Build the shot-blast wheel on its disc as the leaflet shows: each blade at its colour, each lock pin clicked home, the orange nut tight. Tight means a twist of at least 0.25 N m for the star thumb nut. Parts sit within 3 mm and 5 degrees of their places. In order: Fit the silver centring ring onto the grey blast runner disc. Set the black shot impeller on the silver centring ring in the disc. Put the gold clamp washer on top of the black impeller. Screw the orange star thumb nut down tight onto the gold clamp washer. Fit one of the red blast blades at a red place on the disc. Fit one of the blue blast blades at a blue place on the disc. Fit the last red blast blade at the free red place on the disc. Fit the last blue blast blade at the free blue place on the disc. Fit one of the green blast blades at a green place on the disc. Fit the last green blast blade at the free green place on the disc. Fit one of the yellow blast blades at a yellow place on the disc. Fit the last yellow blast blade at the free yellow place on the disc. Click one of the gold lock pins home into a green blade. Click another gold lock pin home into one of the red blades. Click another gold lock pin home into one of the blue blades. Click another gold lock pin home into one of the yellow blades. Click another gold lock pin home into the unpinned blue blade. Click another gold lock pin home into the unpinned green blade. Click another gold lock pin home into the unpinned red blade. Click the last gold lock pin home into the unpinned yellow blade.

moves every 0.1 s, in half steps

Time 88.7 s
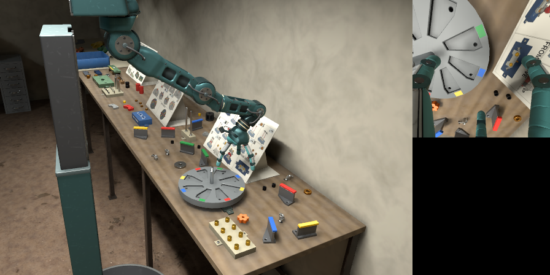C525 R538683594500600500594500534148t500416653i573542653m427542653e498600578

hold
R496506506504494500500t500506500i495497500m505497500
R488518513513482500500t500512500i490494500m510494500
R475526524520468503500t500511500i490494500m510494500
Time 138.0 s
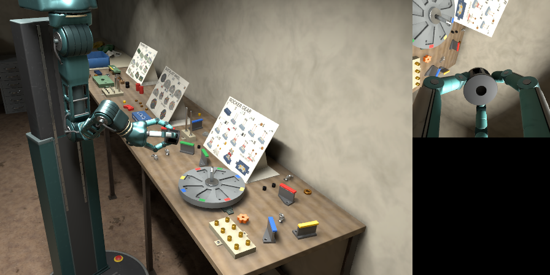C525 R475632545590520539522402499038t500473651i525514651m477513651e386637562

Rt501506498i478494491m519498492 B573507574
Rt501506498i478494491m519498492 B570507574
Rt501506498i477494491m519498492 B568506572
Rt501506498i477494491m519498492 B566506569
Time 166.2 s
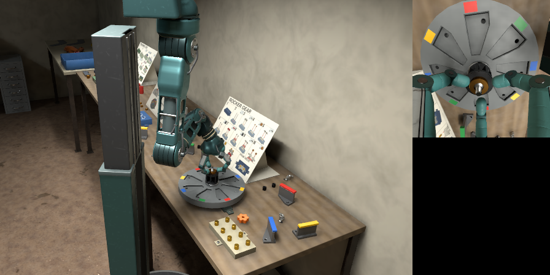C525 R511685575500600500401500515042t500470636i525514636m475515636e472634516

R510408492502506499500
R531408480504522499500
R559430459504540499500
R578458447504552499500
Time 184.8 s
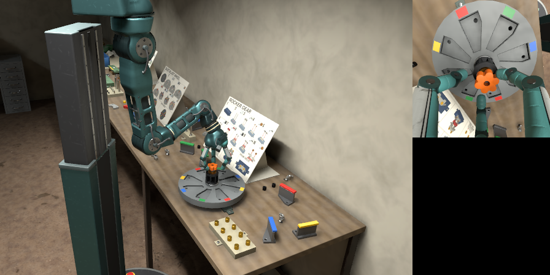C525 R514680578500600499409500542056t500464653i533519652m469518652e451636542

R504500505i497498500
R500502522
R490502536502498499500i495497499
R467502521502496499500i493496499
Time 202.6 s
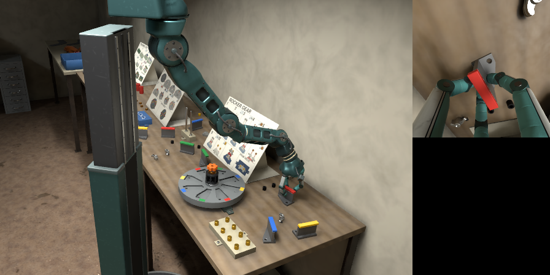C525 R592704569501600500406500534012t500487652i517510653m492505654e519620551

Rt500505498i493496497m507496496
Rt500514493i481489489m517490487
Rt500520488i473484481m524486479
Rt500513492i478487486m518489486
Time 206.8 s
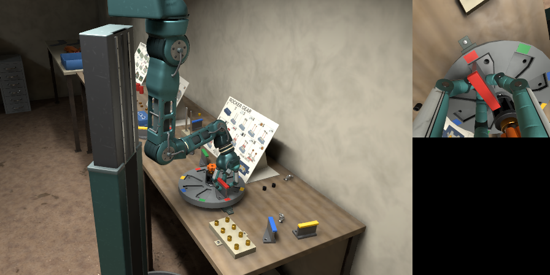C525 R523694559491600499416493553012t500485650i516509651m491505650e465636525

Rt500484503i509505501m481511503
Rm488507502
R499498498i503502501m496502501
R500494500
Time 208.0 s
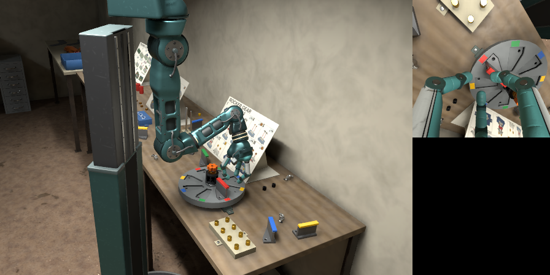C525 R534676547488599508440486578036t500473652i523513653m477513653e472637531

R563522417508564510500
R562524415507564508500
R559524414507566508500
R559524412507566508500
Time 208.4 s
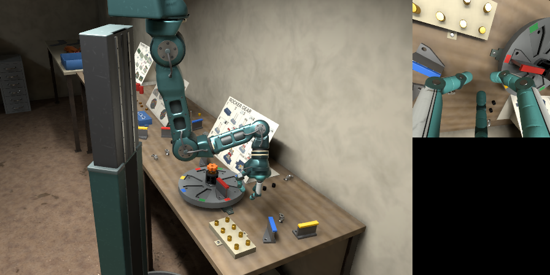C525 R548681530488597522485477596036t500473652i523513653m477513653e486636532

R558522410509564507500
R556520411509562507500
R547514420508558505500
R539508432506550504500
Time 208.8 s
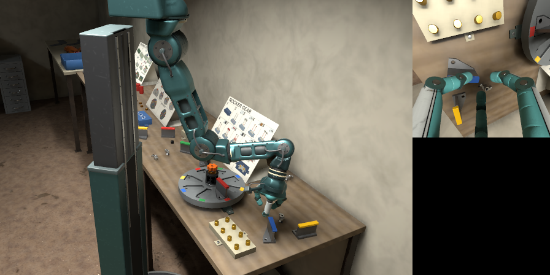C525 R560685512495594533530470590036t500473652i523513653m477513653e502631524

R527504447504538505500
R519500465503528503500
R509498484501514502500
R502498495500504500500
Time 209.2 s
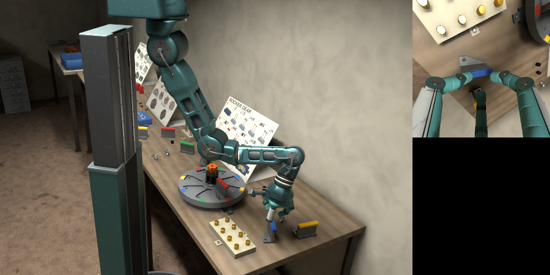C525 R563685505499593536546469583036t500473652i523513653m477513653e509627519

hold
hold
R500530500t500498500i502501500m499501500
R502558499
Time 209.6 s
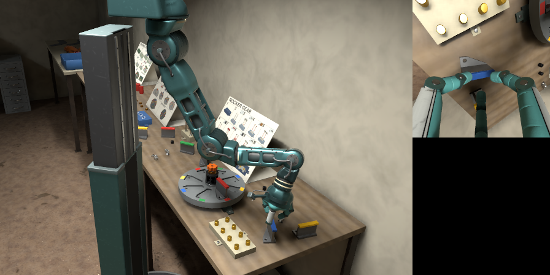C525 R563688505499593536546469583037t500473652i523513653m477513653e509627519

R501566502499498503500t500499500
R500562500
R498552501
R496538500499502498500
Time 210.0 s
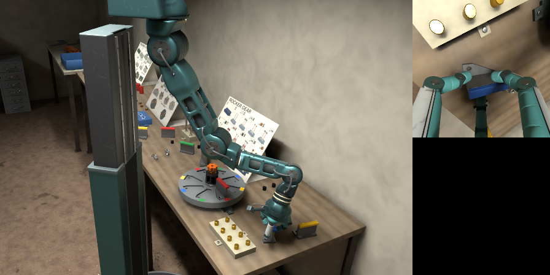C525 R563702505497593536545469584040t500472652i525514653m476514653e512626518

R496520500
hold
R500500500
hold
Rt500503500i497498500m503498500
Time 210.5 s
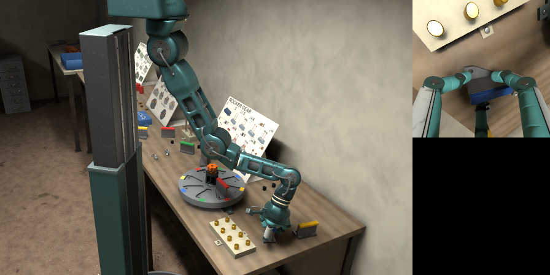C525 R563704505498593536546469583039t500472652i525514653m476514653e511626518

Rt500505500i495497500m505497500
R500500500t500505500
Rt500505500i495497500m505497500
Rt500505500i495497500m505497500
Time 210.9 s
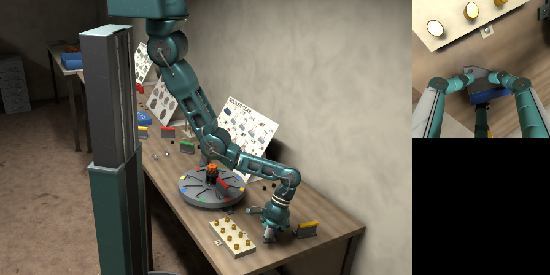C525 R563704505498593536546469583026t500478652i519511653m482511653e512626518

Rt500505500i495497500m505497500
Rt500505500i495497500m505497500
Rt500505500i495497500m505497500
Rt500505500i495497500m501499499
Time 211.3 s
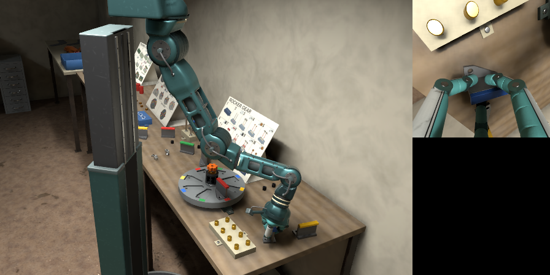C525 R563704505498593535546469583014t500485652i513507653m486508654e512626518

Rt500505500i495497500
Rt500505500i495497500
Rt500505500i495497499
Rt500505500i494497499
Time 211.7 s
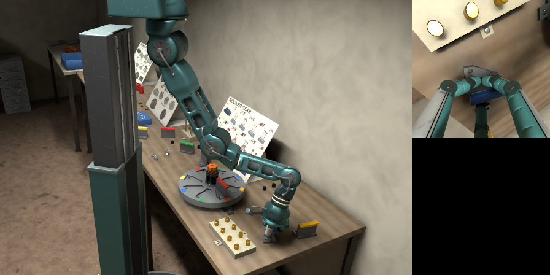C525 R563704505498593536546469583008t500490653i508505653m485509653e512626518

Rt500504498i493496496m507496497
Rt500512492i483490488m519489489
Rt500516489i479488483m524486484
R502496499i481489485m523487485
R502474499i480489486
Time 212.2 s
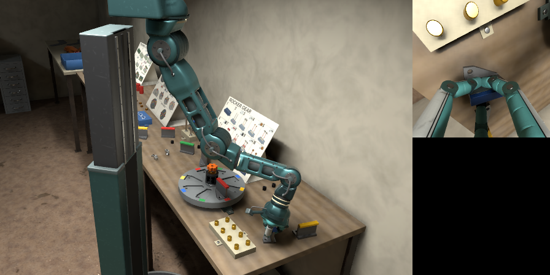C525 R563704505498593536546469583003t500493651i506503652m486508652e512626518

R502448499500498500500i480488485m522487486
R502422499502496499500t500515491i479488484m523486485
R501402504501492497500t500518489i476486481m526485482
R498414529500470494500t500520487i474485478m529483479
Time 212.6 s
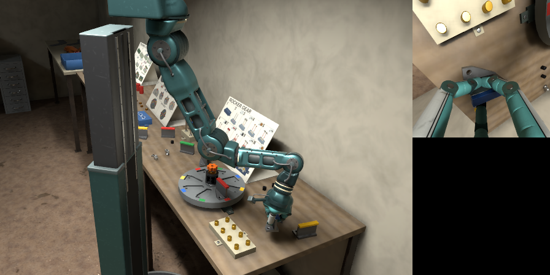C525 R563688505498594535543469585002t500493651i505503652m486508652e509627519

R495440560501446491500t500521486i472484476m530483478
R488462581502436495500
R483474592502434499500
R479482598501434502500
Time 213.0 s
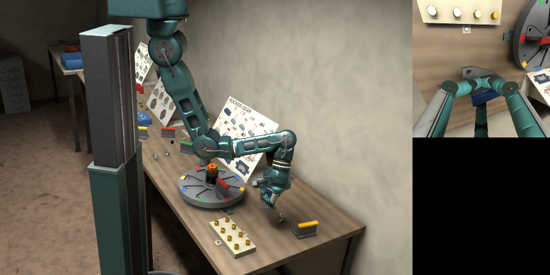C525 R560679522486594532500468595002t500494651i505503651m487508652e504630527

R478484600501434502500
R474486602501434504500
R472486602500434506500
R470484603500436506500
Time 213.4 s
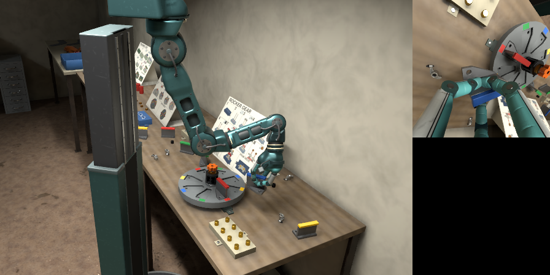C525 R554676544469593519455468583002t500494651i505503651m487508652e500632536

R468482604501436504500
R467484604501436504500
R462484604500434506500
R459486603500434506500
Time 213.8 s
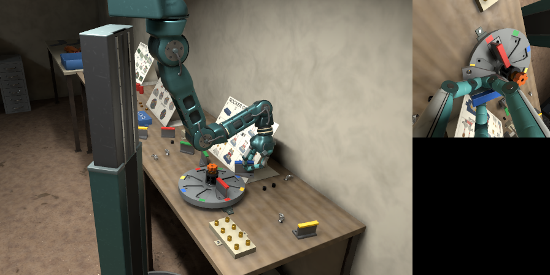C525 R545673566461592500421466551002t500494651i505503651m487508652e498631545

R458494599500436504500
R455512590500440504500
R453532575500448506500
R469554544501470504500
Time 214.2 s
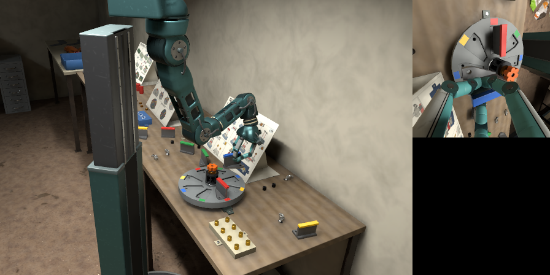C525 R535676585462590480408463512002t500494651i505503651m487508652e495631553

R492564512
R501560497
R501548497
R501526497
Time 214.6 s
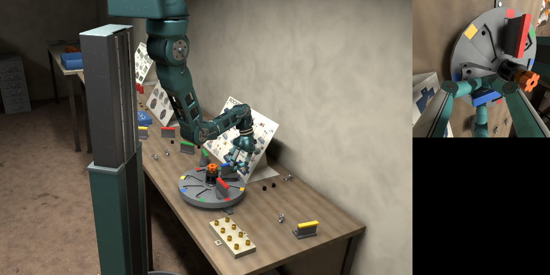C525 R534689587462590479407463508002t500494651i505503651m487508652e493631553

R500506500
hold
hold
R499504498501500504500
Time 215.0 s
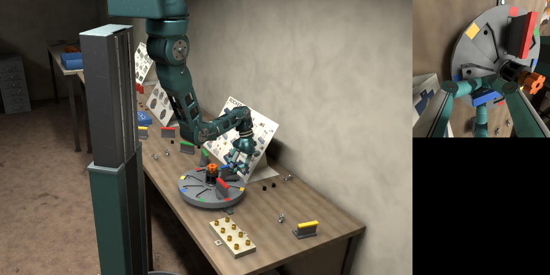C525 R534690587462590480407463508002t500494651i505503651m487508652e493631553

R499510496502502506500
R499512498
R500510500501500502500
R500510500
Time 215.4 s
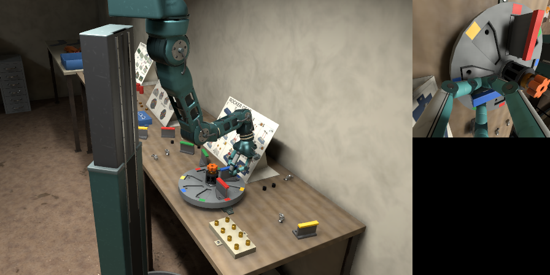C525 R534693586460590481408461508002t500494651i505503651m487508652e494631553

R500508500
R500504500
hold
hold
R500500500t500517489i476486480m526485481
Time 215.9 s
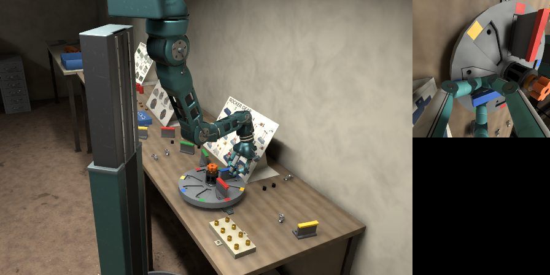C525 R534694586459589481409460508002t500494651i505503651m487508652e494631553

R500498500t500503495i491495491m513492491
Rt500486501i510506500m497502499
R500496500t500484501i517510501m491505500
Rt500482503i519511502m490506501
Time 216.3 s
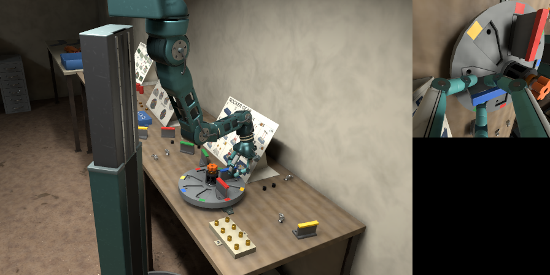C525 R534694587459589481409460508023t500480651i516509651m481511651e494631553

R500496500t500490502i513507502
Rt500496501i504502501m497502501
R498496501
R497482503m501500500
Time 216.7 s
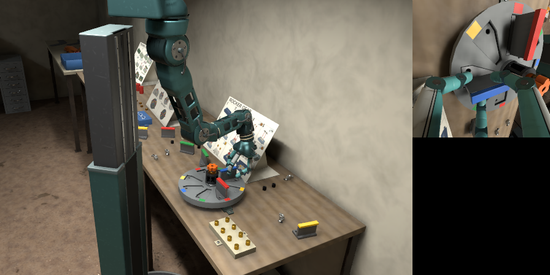C525 R533693587459589481409460508038t500473653i524514653m476514653e494631553

R498466505
R500446504
R501428502499502498500
R511414496501510487500
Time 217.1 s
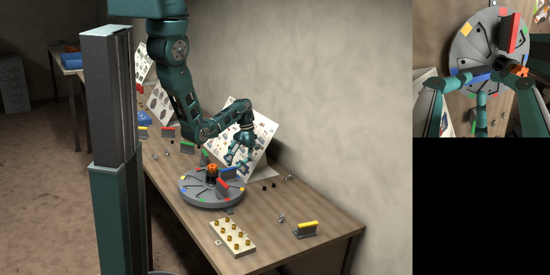C525 R534679588461590482408463509037t500473653i523513653m477513653e494631553

R524410491504518475500
R530426489506524470500
R532446488508524469500
R526466490507520474500
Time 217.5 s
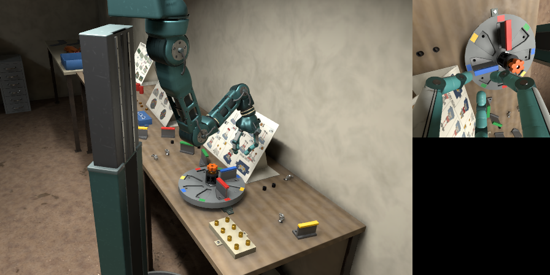C525 R540666586478597491404481522037t500473653i523513653m477513653e492632552

R519482493504514482500
R509492496500508489500
hold
R500500500500500500500
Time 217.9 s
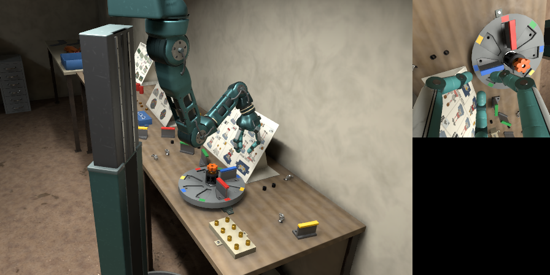C525 R543663585487599495405489529037t500473653i523513653m477513653e491632551

hold
hold
B497500497
B491500491
B484500485
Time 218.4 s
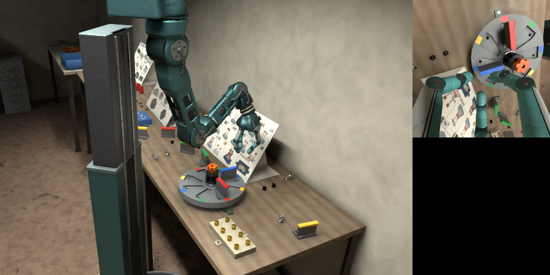C525 R542663584486599495405489529037t500473653i523513653m477513653e490632551

R496498501 B477500479
B471501473
B465501466
B459501462
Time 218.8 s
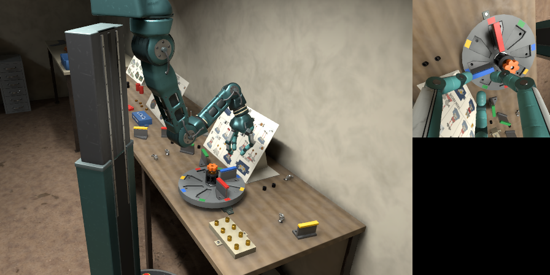C525 R534663580486599496408489537037t500473653i523513653m477513653e479632550

R499500498 B453502457
B449502452
B445503449
B440503444
